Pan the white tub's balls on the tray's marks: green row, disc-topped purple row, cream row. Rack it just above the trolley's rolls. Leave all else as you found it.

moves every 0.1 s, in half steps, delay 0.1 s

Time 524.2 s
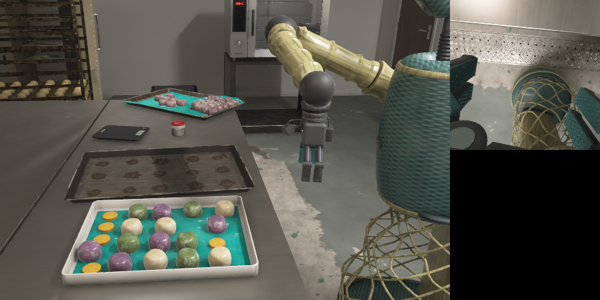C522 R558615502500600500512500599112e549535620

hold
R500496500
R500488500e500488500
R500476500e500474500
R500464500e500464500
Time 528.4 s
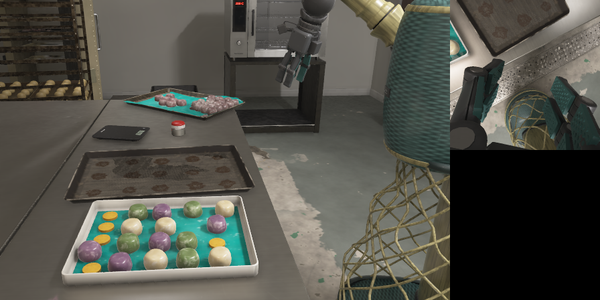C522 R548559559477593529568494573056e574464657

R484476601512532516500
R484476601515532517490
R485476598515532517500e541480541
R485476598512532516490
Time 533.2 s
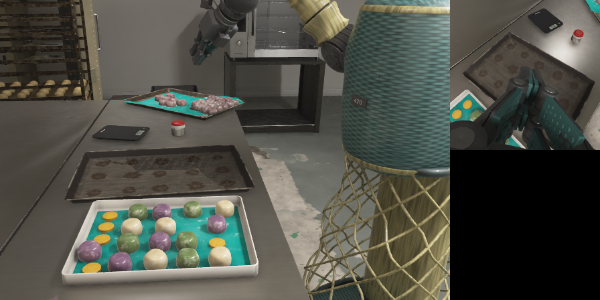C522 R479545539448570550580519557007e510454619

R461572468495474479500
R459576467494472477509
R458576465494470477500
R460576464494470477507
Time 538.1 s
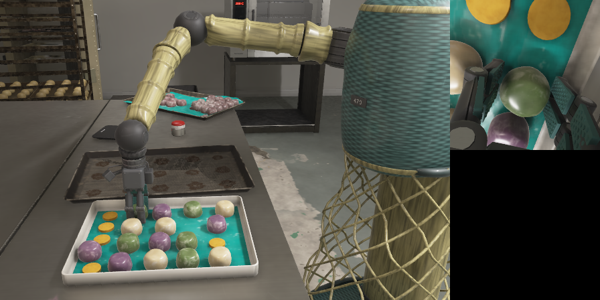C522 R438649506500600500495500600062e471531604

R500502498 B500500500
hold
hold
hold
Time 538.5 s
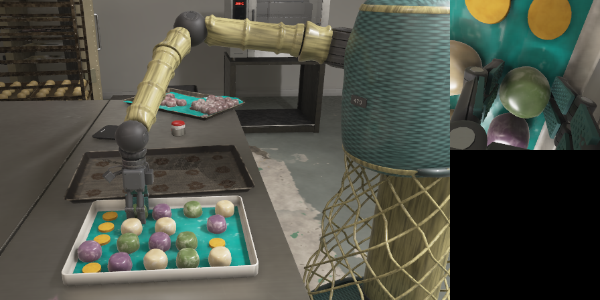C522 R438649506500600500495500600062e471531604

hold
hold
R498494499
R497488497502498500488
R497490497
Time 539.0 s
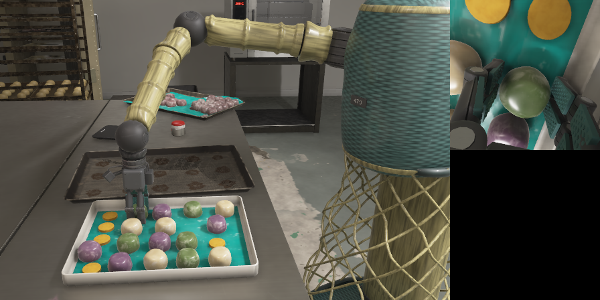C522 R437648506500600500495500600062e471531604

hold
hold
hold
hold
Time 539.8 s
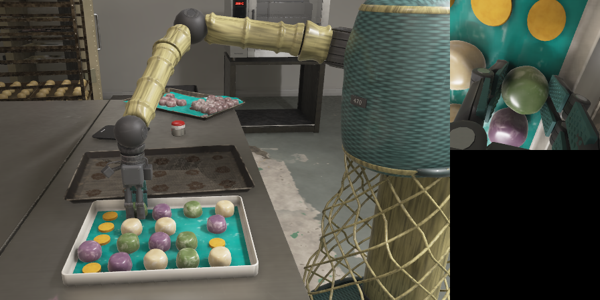C522 R437645506500600501494499600053e471529605

R478436536
R463456567
R451478586
R448492591
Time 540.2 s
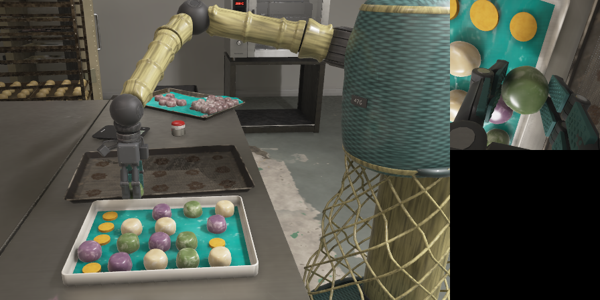C522 R432631516500600500494500600053e473522618

R448496591
R450496591
R450498591
R448502591
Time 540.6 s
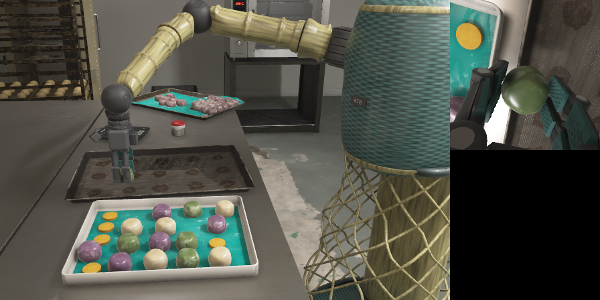C522 R421630537500600500494500600053e476523632

R448502591
R448502591
R450500591
R451502593
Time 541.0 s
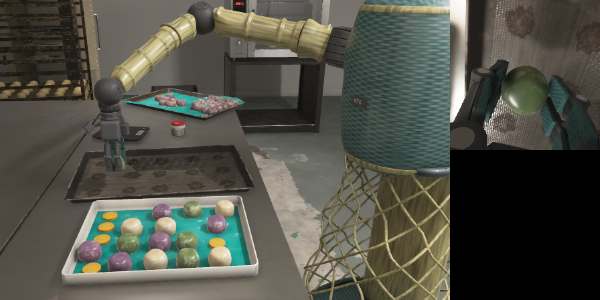C522 R409630557500600500494500600053e480526643

R450502591
R448504591
R448504591
R448504591
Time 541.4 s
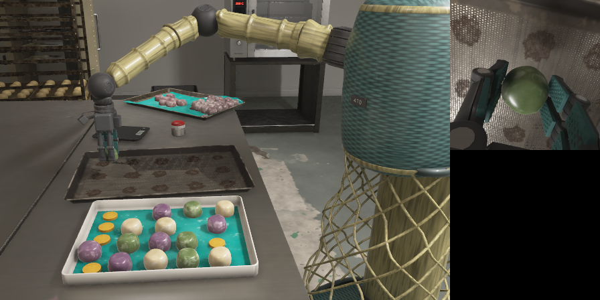C522 R398630577501600500494500600053e483529651

R448506591
R451512586
R461538569
R473562550
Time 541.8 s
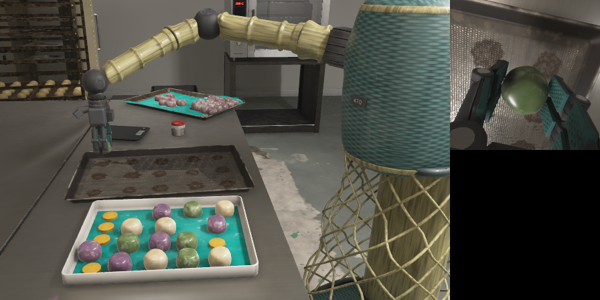C522 R388632597501600500494500600053e483533654

R485566524
R495554505
R501538498
R501524496
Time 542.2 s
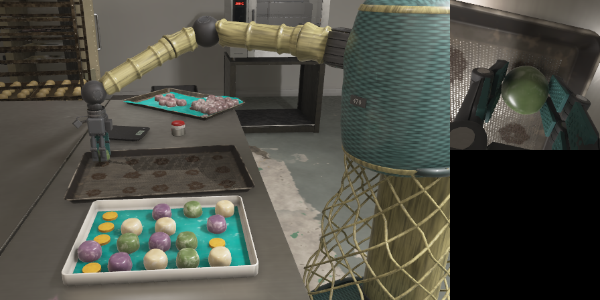C522 R385644602501600500494500600053e482538653

R499512496
hold
hold
hold
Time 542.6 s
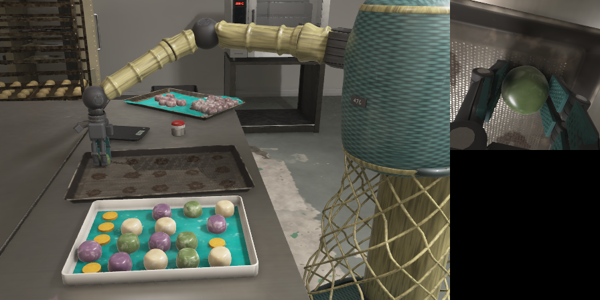C522 R385647602500600500494500600053e482540652

hold
R500500498500500500511
hold
hold
hold
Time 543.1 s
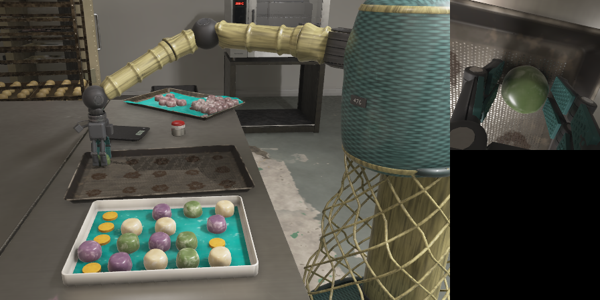C522 R385647602500600500494500600064e482540652

R500500498
R500488498
R500472498
R502444493
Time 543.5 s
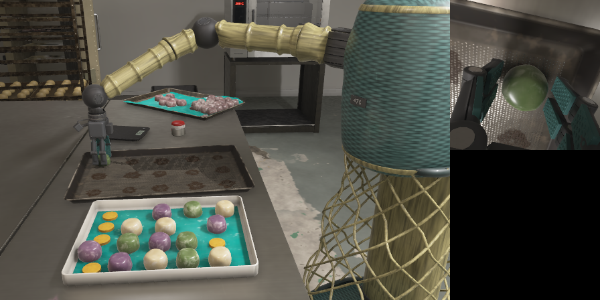C522 R385644602500600500494500600064e482538653

R511424487500502500500
R531424466500506500500
R552442444500510500500
R566468426500510498500
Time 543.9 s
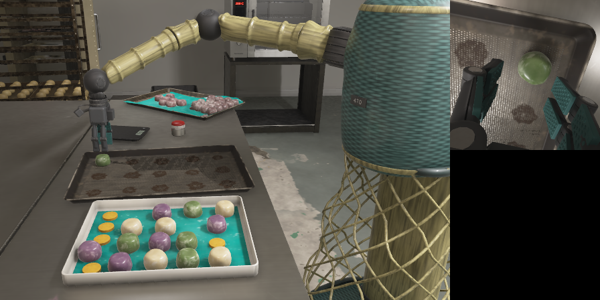C522 R392629595499600500498500600064e486530658

R575488420501510498500
R575498422501512498500
R572498425500516498500
R559500438500524498500
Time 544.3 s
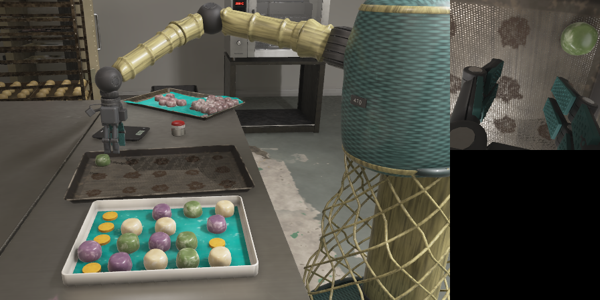C522 R408627579500600501508499600064e487525658

R547500449500534498500
R542502453500538498500
R544502452500538500500
R547502449500538500500
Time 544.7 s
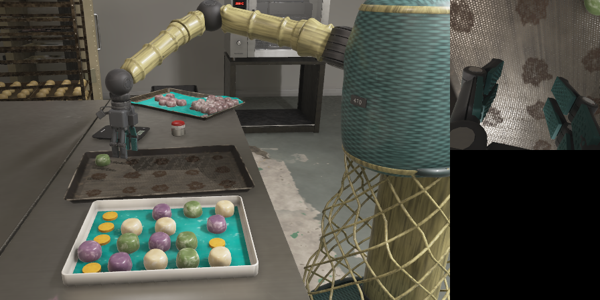C522 R418627569500600501534499594064e486522656

R551502446500538500500
R554502441500538498500
R557502439500536498500
R557500439500536500500
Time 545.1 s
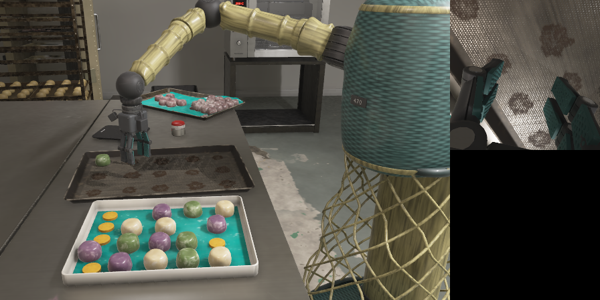C522 R430627557500600501559499581064e484519651

R555500441500538500500
R554500441500538500500
R552502444500538498500
R549504449500538498500e492494475
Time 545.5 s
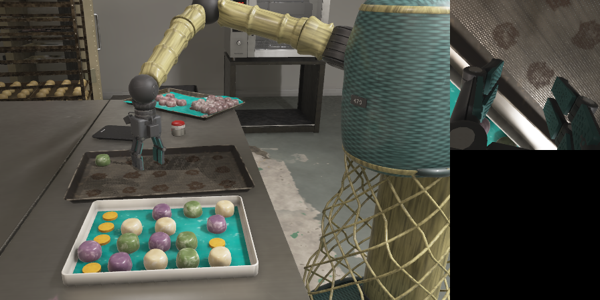C522 R442627545500600501579500561064e482515644

R544504454500538500500
R541502457500538500500
R540502455498536500500
R554504441500526500500
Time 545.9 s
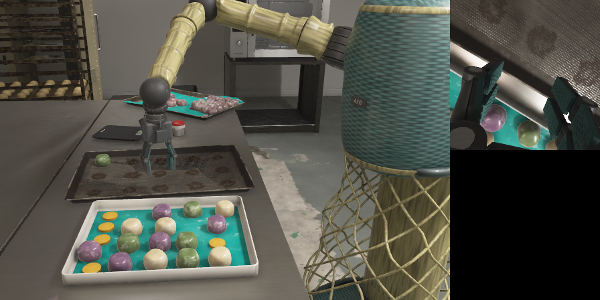C522 R452627536500600500593500536064e480513637

R565504430500518498500
R573506422500512498500
R575508420500508500500
R574510424500508500500
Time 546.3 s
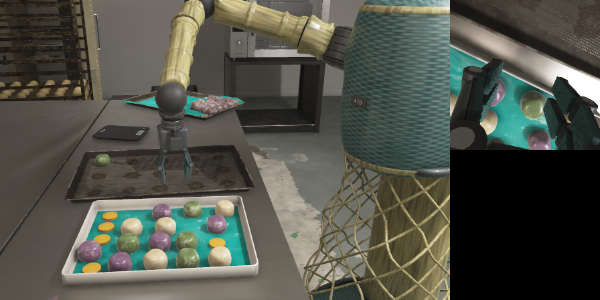C522 R467628520500600501596500526064e477510623

R564512433500508500500
R540520455
R518524479
R503518495
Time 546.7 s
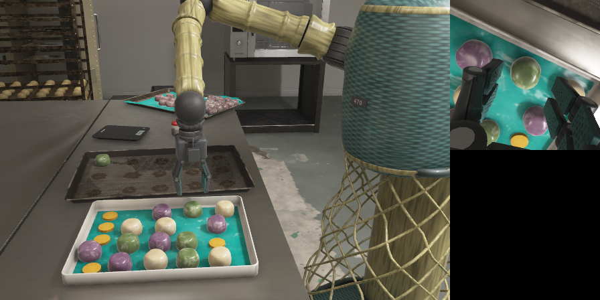C522 R477632510499600501597500523064e475510612

R500508498
hold
hold
hold
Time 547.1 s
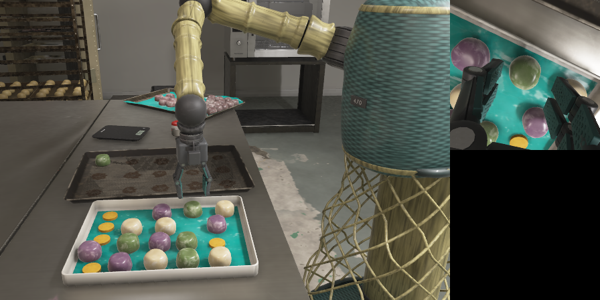C522 R477632510500600500597500523064e475511611

R498510499e497512505
R498522499
R498542499
R498554499
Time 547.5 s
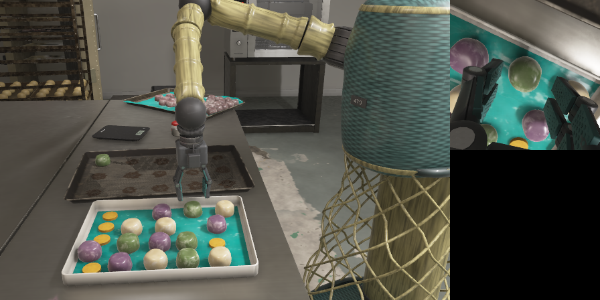C522 R476637510500600500597500523064e474514611

R500554498
R500542498
R500530498
R500520498
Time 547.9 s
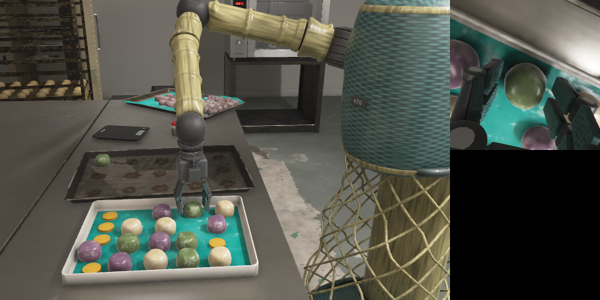C522 R477646511500600501597500523064e473519608

R500510498
hold
hold
R500502498500500500485
hold
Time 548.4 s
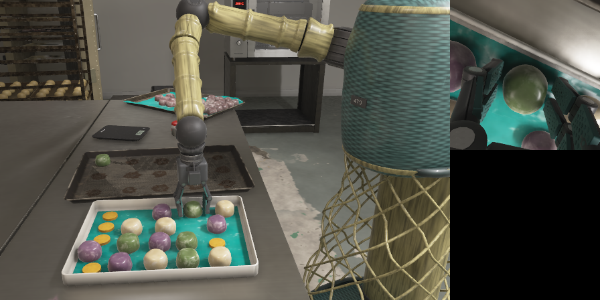C522 R477647511500600500597500523064e473520607

hold
hold
hold
hold
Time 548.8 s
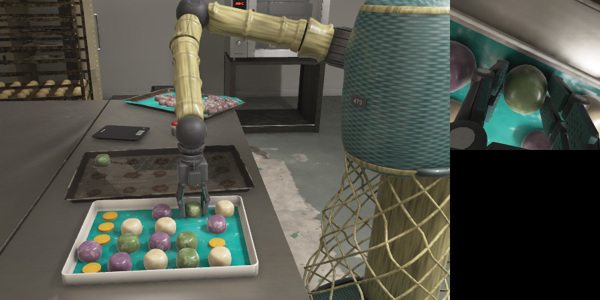C522 R477647510500600500597500523052e473520607

R500488498
R498472499
R495444503
R489426513
